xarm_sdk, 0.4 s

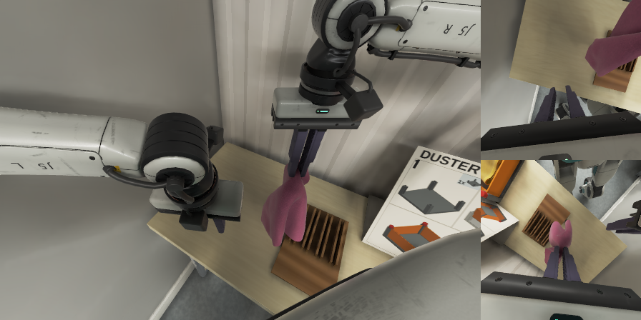R 346 -238 279, 0 0 -100, 38 93 0, 10. L 341 -47 188, 14 -8 -99, -49 -87 0, 26. Base. Head -22 46. Camera 145 -30 581, 64 -26 -72, -38 -93 0
right.set_servo_cartesian([346.5, -238.1, 279.3, -180.0, -0.1, 158.0])
right.set_gripper_position(67)
left.set_servo_cartesian([341.1, -47.3, 188.0, 179.8, -9.4, -29.2])
left.set_gripper_position(172)
base.move(0.0, 0.0, 0.0)
head.move(-22.1, 46.0)

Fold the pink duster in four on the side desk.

right.set_servo_cartesian([346.6, -238.0, 279.4, -180.0, -0.1, 157.9])
right.set_gripper_position(51)
head.move(-22.3, 46.0)
